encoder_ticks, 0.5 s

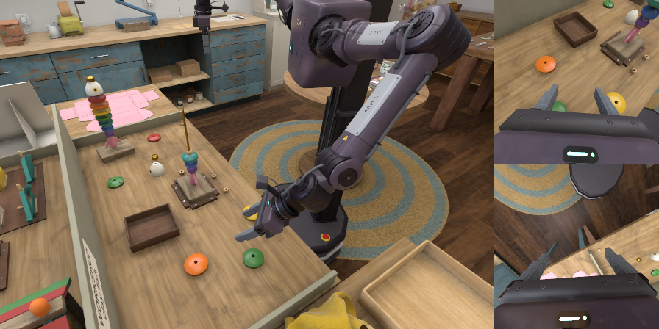R joints -35 138 50 109 -78 36 146, 460 -219 308, 1 -1 -100, -1 100 -1, 110. L joints 30 112 -84 100 9 25 -101, 385 564 75, 66 -25 -71, -34 -94 1, 71. Torso joints 720. Camera 434 1017 626, -10 -78 -61, -99 12 0
1652,3619,2613,3283,1155,2459,3708,110,2392,3321,1089,3185,2152,2335,904,71,720

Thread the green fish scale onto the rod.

1653,3618,2612,3283,1155,2458,3707,110,2382,3253,1026,3038,2232,2405,919,71,721
